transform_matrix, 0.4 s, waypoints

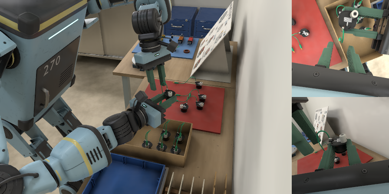R 505 -21 185, 49 87 -1, 87 -49 2, 25. L 458 16 203, 20 -14 -97, -57 -82 0, 31. Base. Camera 644 -654 667, -26 76 -60, 95 30 -4
right matrix: -0.014 0.870 0.492 0.505 0.015 -0.492 0.871 -0.021 1.000 0.019 -0.006 0.185; gripper: 0.025
left matrix: 0.797 -0.568 0.204 0.458 -0.551 -0.823 -0.137 0.016 0.246 -0.003 -0.969 0.203; gripper: 0.031
base: 0.000 0.000 0.000

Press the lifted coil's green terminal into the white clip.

right matrix: -0.013 0.870 0.492 0.505 0.014 -0.492 0.870 -0.021 1.000 0.018 -0.006 0.184; gripper: 0.000
left matrix: 0.765 -0.594 0.251 0.459 -0.564 -0.805 -0.185 0.018 0.312 0.000 -0.950 0.171; gripper: 0.026
